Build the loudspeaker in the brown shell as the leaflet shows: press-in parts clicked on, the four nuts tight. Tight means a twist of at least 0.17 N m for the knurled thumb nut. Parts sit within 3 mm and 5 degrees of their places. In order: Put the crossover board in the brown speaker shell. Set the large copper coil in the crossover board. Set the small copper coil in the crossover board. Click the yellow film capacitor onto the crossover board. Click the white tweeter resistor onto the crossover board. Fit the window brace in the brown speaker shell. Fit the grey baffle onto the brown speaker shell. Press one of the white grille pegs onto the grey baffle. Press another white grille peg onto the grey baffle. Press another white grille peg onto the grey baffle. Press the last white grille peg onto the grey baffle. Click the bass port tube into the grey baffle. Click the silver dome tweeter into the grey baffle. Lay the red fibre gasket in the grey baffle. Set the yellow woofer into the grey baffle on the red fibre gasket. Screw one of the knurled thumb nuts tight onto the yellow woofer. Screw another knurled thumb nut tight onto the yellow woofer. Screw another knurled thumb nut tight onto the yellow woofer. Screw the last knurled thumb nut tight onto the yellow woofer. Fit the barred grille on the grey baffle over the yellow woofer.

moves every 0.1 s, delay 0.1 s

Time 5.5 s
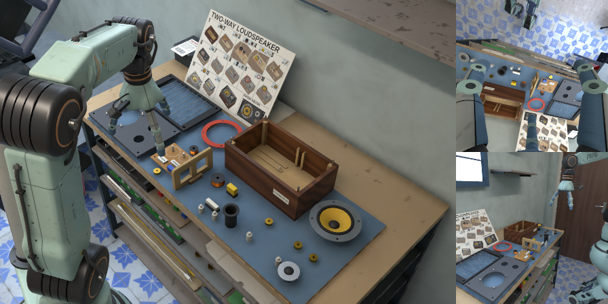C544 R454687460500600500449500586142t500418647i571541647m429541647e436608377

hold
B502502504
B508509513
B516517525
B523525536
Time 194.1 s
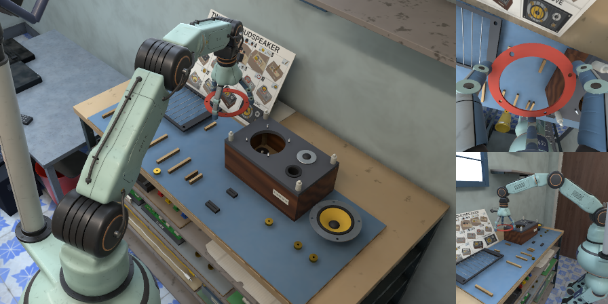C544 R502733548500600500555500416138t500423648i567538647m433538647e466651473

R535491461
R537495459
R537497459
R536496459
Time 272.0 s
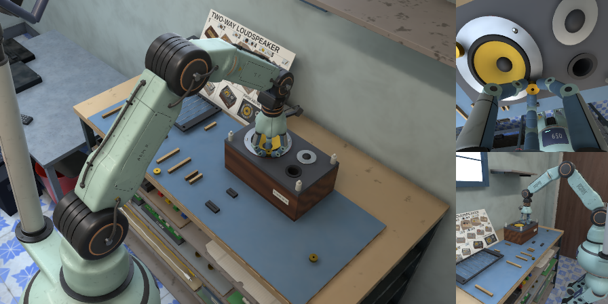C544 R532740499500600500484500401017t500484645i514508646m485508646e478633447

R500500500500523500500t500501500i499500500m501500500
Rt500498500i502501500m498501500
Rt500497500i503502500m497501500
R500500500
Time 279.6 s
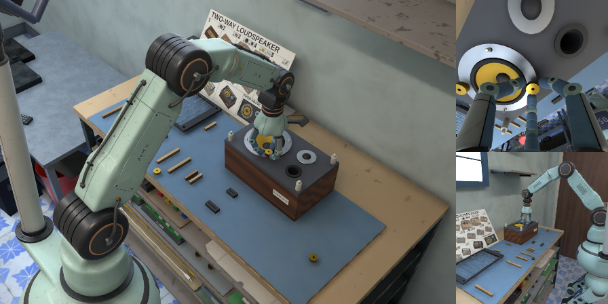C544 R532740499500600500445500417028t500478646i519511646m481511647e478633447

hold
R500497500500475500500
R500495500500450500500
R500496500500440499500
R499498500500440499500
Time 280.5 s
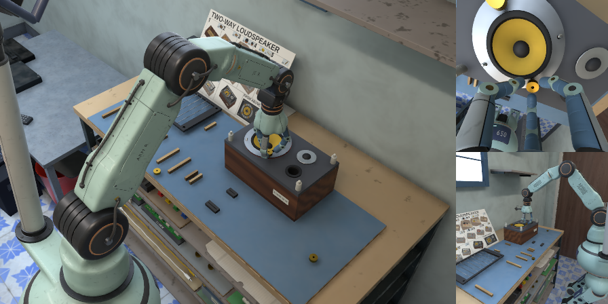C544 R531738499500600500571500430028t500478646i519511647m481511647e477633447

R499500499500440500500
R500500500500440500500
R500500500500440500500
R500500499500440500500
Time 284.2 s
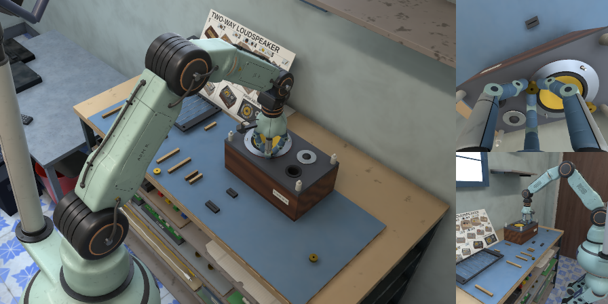C544 R532740498500600501527499596017t500484646i514509647m485507647e478633447

R499500500500560500500
R499500500500560500500
R499499501500561501500
R499499501500560501500
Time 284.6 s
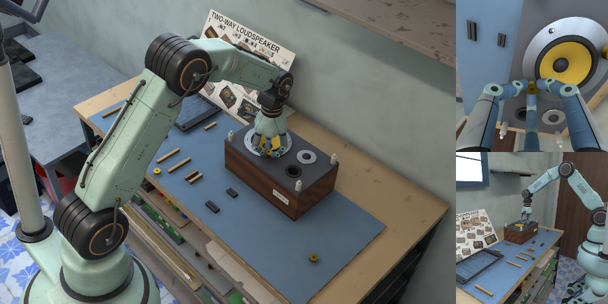C544 R531740498500600500592499540017t500484646i514509647m485507647e478633447

R500500501500560500500
R500500501500560500500
R500499501500561500500
R500500501500560500500
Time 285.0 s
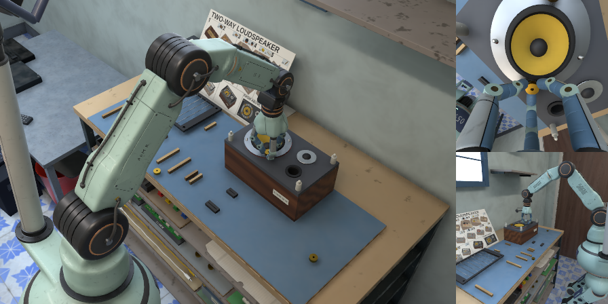C544 R531740498500600500588500453017t500484646i514509647m485507647e478633447

R500500501500561500500
R500499501501560500500
R500500501501560500500
R500500501500561500500
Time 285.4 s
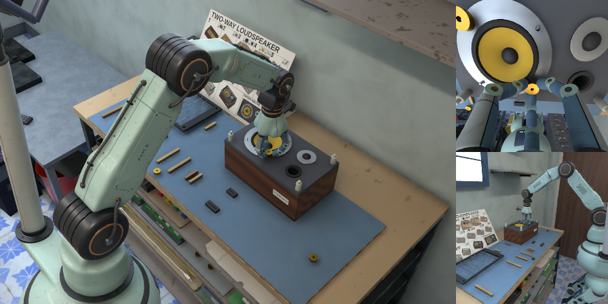C544 R532740499500600501519501402017t500484646i514509647m485508647e478633447

R501499501500561500500
R501499501500547500500t500505498i492496497m507495497
R500500501500522500500t500499500i499500500m500499500
R500500501500506500500t500498500i502501500m498501500
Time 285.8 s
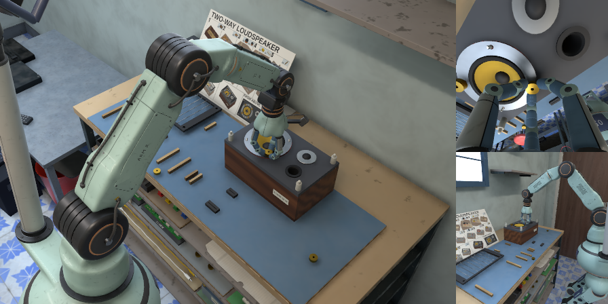C544 R532740499500600500447500415018t500484646i515509647m485508647e478633447

Rt500496500i503502500m496502500
Ri503502499
hold
Rt500499500m498501500
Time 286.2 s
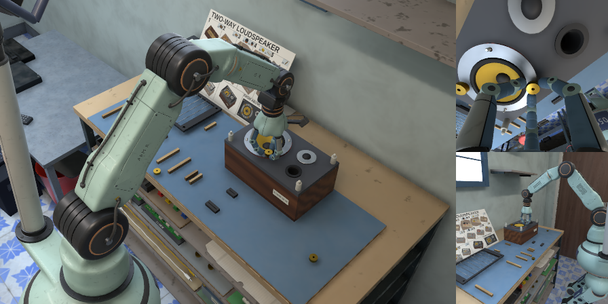C544 R532740499500600500445500416026t500480646i518511647m481510647e478633447

Rt500499500i501500500m499501499
Rt500499500
Rt500499500
hold
Rt500499500
Rm501500500
R500498500500487500500
R500495500500463500500
R500494500500446500500
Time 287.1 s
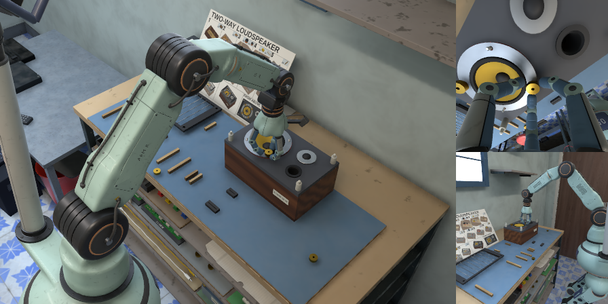C544 R532740499500600500452500413028t500478646i519511646m481511646e478633447

R500497500500441499500
R499499500500440499500
R499500500500440500500
R500500500500440500500
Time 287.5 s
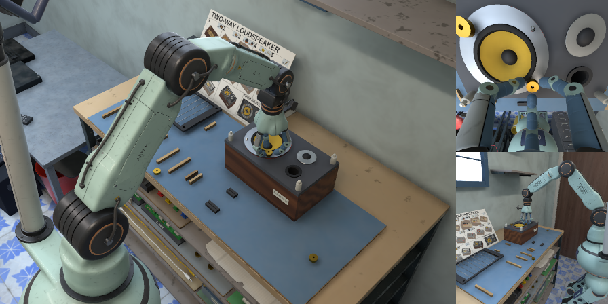C544 R531738499501600500533500406028t500478646i519511646m481511646e477633447

R500500500500440500500
R500500500500441500500
R499500499500440500500
R500500499500440500500
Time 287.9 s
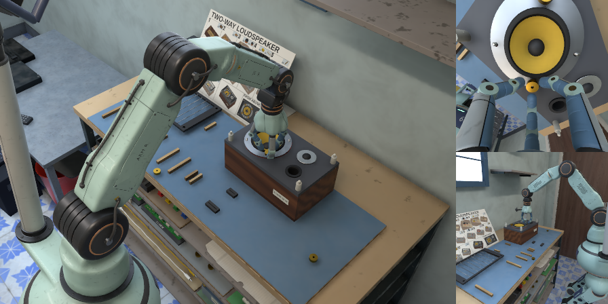C544 R531738499500600500590500457028t500478646i519511646m481511646e477633447

R500500499500440500500
R500500500500439500500
R500500500500440500500
R500500499500440500500
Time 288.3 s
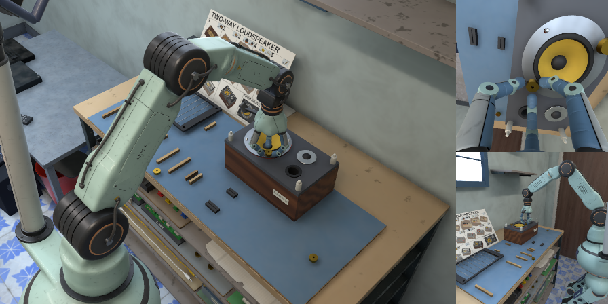C544 R531738498500600501585500553028t500478646i519511646m481511646e477632447

R501500499500439499500
R501500500500440499500
R500500500500439500500
R500500500500440500500
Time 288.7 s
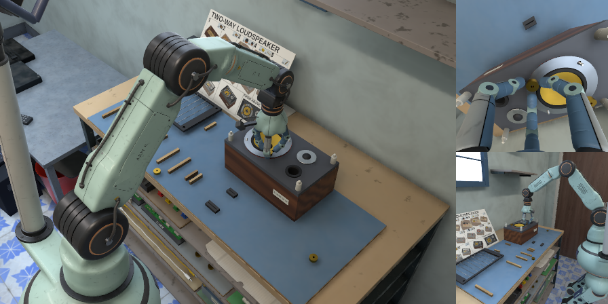C544 R532738498501600501511499599028t500478646i519511646m481511646e477632446

R501500500500440500500
R501501500500439499500
R501502501500440499500
R500502501500440499500
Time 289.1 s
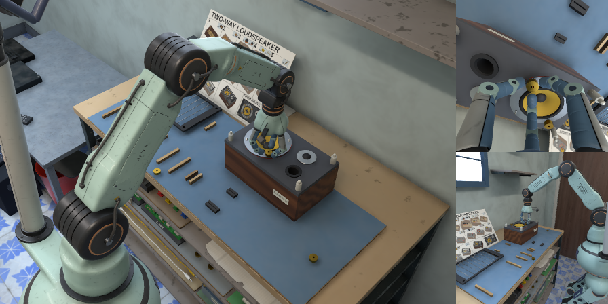C544 R532738498500600501429500571028t500478646i519511646m481511646e477633447

R500503501500440500500
R500503500500440500500t500504500i496497500m504498500
R500503500500440499500
R500502500500453499500t500504500i496497500m504498500
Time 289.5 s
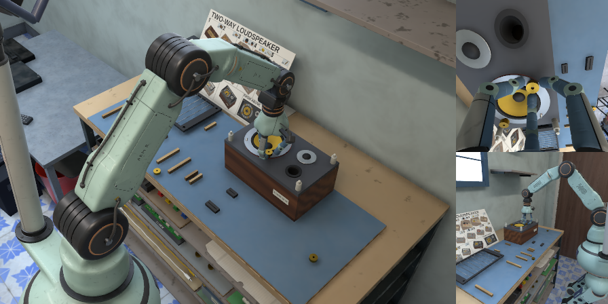C544 R532739499500600501400500500028t500478646i519511646m481511646e478633447

R500500500500477500500t500504500i496498500m504498500
R500500500t500504500i499500500m500501500
Rt500501500i498499499m502499499
Rt500504498i493495496m508496496
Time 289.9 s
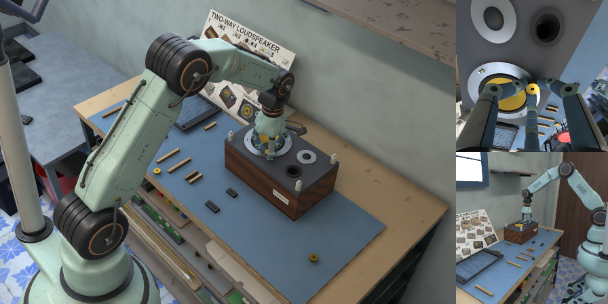C544 R532740499500600501414500448019t500483647i516509647m484509647e478633447

Rt500508496i488492494m513493494
Rt500508496i488492494m513493494
Ri488493494m512494494
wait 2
R500500500500524500500t500509496i487493493m513494493
R500500500500548500500t500509495i486492492m514493492
R500500500500557500500t500510495i485492492m514492492
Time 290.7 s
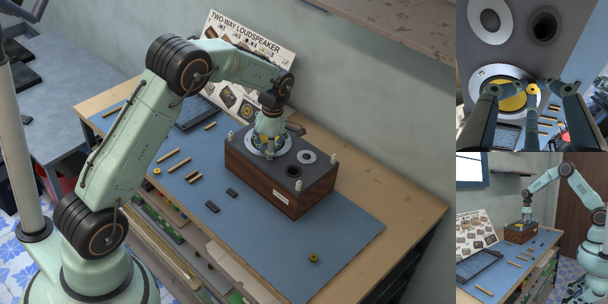C544 R532740499500600501408500461017t500484646i515508646m486508646e478633447

R500500499500558500500t500511494i483492490m515491491
R500500499500558501500
R500500500500559501500i483493491
R499500500500558500500i483494491m515490491
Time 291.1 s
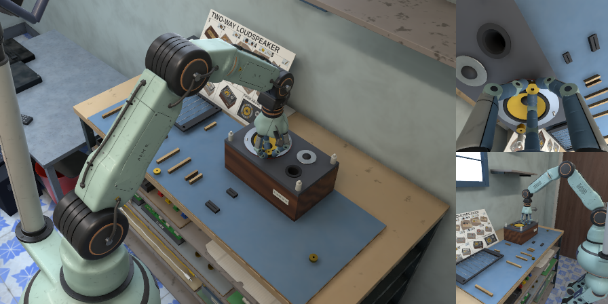C544 R532740498500600501410500544016t500484646i515507646m486509646e478633447

R499500500500558500500
R499500500500558501500
R499500500500558501500
R499500500500558500500
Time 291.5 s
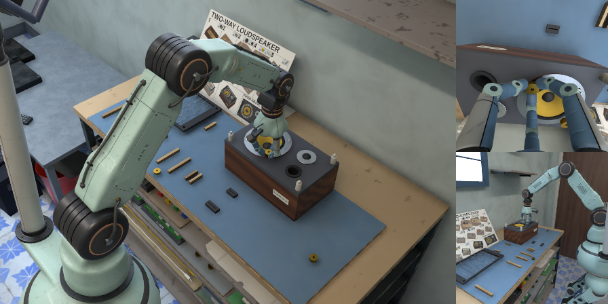C544 R532740498500600501476500597016t500484646i515507646m486508646e478633447

R499500501500558500500
R499500501500558500500
R499500501500558501500
R499500501500558501500
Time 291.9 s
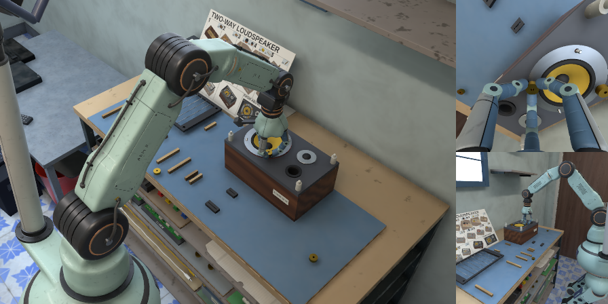C544 R531740498501600500558499581016t500484646i514507646m486508646e478633447

R500500501500559500500
R500499501500558500500
R500499501500559500500i483496492m515489491
R500500501500558500500
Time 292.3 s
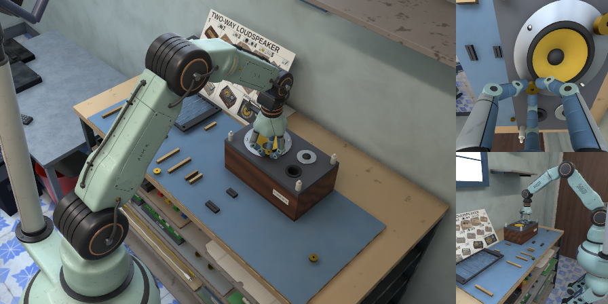C544 R531740498500600500600500508016t500485645i515506646m486510646e478633447

R500500501501557500500t500509496i484499493m511488493
R500499501501551500500t500506497i486501495m508489494
R500499501500544500500t500507497i484501494m509486493
R500500501500541500500t500509496i482501492m512484491
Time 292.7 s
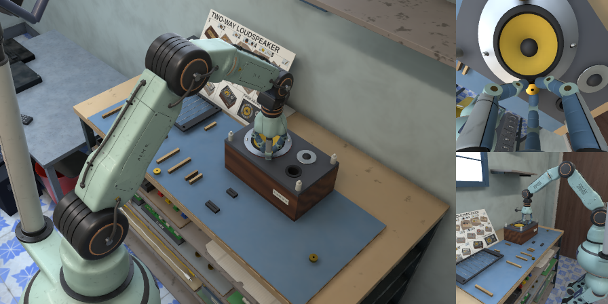C544 R531740499500600501574500433016t500485645i515505646m487511646e478633447

R500500500500540500500t500510496i480500492m513482490
R500500500500541500500i480501491m512482490
R500500500500541500500i479502491m512481490
R500500500500541500500m511480490
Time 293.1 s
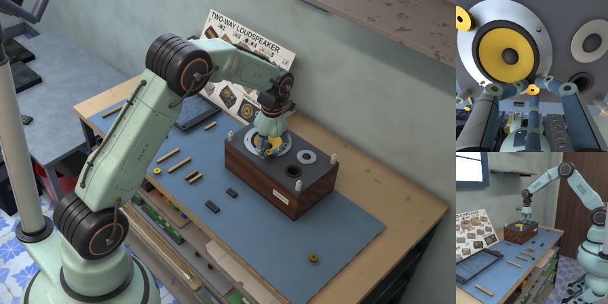C544 R532740499500600500523500403016t500485645i515505646m487512646e478633448

R500500500500541500500
R500500501500541500500t500511494m509478490
R499500501500539500500i484499492m509477490
R499500502501524500500
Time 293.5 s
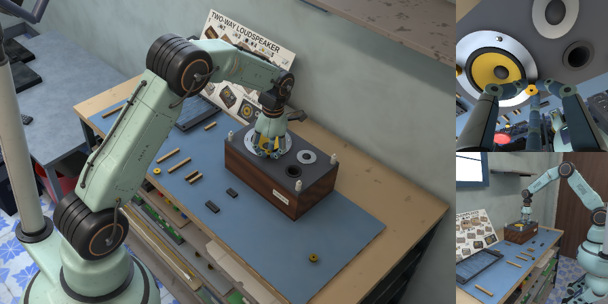C544 R532740498500600500464500407016t500484646i512508645m489514646e478634447

R499500502500509500500i482501493
R500499502500502500500i485495493
hold
Rt500509496i490495495m510489493
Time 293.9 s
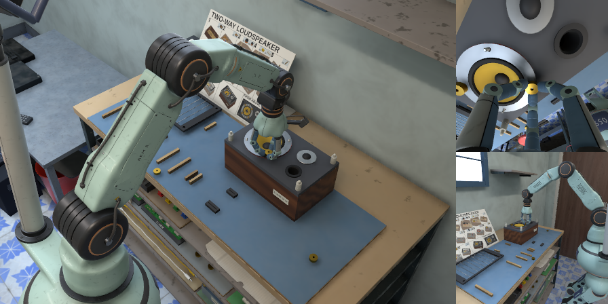C544 R532740498500600500445500416016t500484646i510513646m487509646e478634447

Rt500503499i496498498m503495498
Rt500499500i501501500m499500500
R501500501t500497500i502502500m497501500
Rt500496500i503502500m496501500
hold
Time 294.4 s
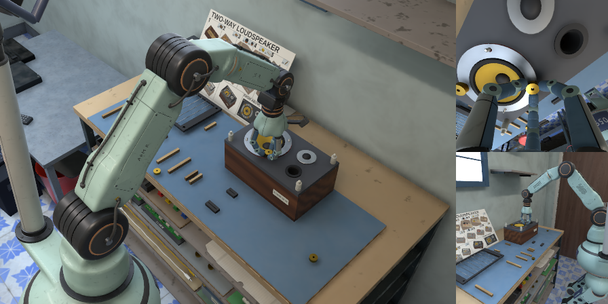C544 R532740499500600500445500417021t500482646i513514646m485512646e478633447

hold
Rt500499500i502500500m498500500
R500498500t500499500i503498500
R500486500t500498500i504497500m498499500
R497475501500498500500t500495500i506499500m496501500
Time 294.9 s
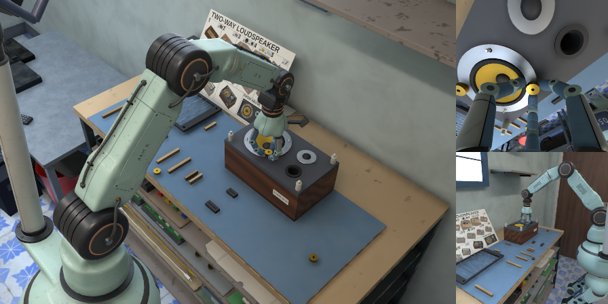C544 R532740499500600500445500417026t500479646i516514646m482512646e478633447

R485479502500488500500m496501500
R471493503500478500500
R462504505500470500500
R457510506500466500500
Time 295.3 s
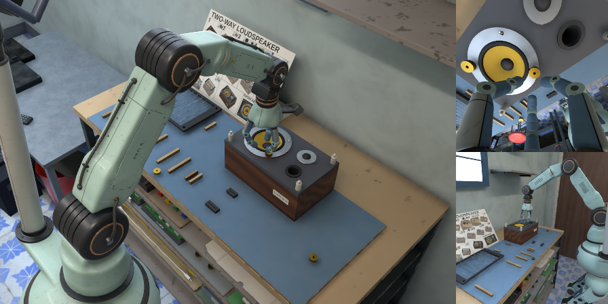C544 R526733499500600501460501408034t500474646i521513646m478513646e473629445

R455513506500464500500i501500500
R454514506500464500500
R455514506500465501500
R455514506500464501500
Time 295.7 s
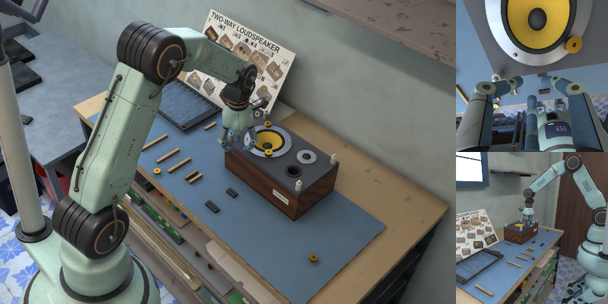C544 R506738502501600500511500401035t500474646i522513646m478513646e465625445

R455514505500464500500
R454514505500464500500
R455513506500465500500
R455513506500465501500
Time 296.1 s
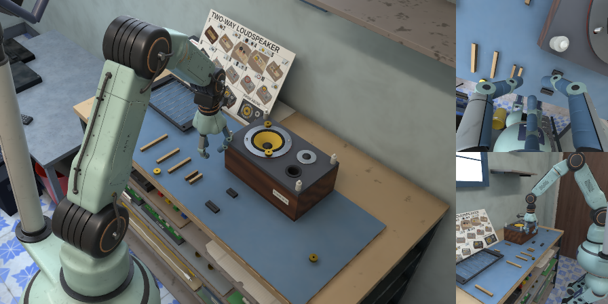C544 R487744505501600500561500421036t500474646i522513646m478513646e458623447

R455514506500464501500
R455514506500464501500
R455514506500464500500
R455514505500465500500
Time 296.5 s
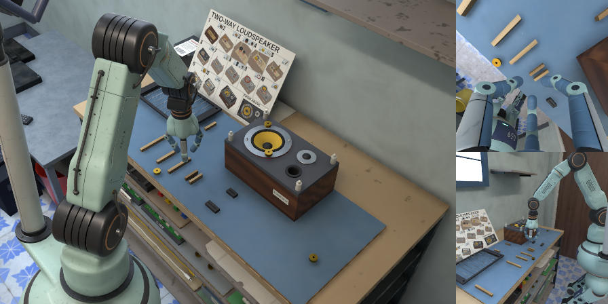C544 R467750507501600500593500463036t500474646i522513646m478513646e452624451

R456515505500466501500
R460518505500468501500
R474526503500479501500
R488531501500491501500
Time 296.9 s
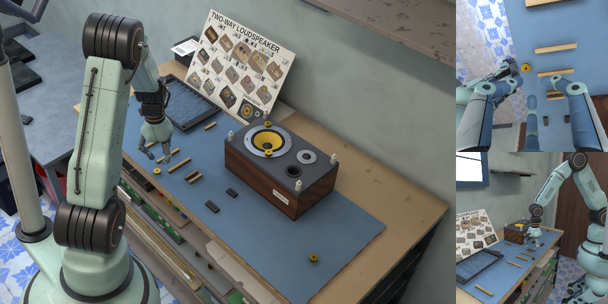C544 R449757510501600500599499514036t500474646i522513646m478513646e445626457

R497523500
R499510501501499500500
R500504500
hold
